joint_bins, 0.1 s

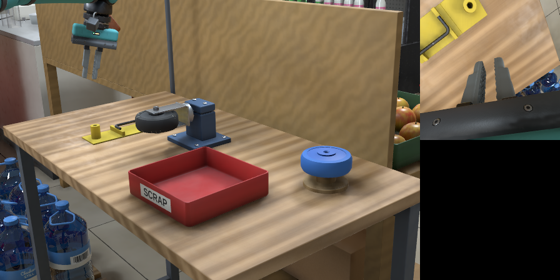R joints -57 5 91 10 93 -36, 357 534 154, -24 -5 -97, -97 -5 24, 14. Camera 330 -959 481, 21 92 -34, 97 -23 -4

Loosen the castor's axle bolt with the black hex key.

127 133 125 120 134 95 33
